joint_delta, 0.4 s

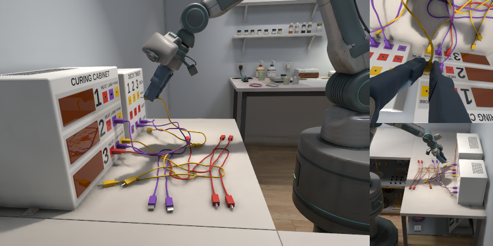R joints -32 19 102 -2 27 18, 582 340 188, 46 27 -84, -31 94 14, 13. Torso joints 38. Base. Camera 164 904 314, 45 -84 -30, -88 -47 -3

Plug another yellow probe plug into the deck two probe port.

R509574417566506394487 B500500500
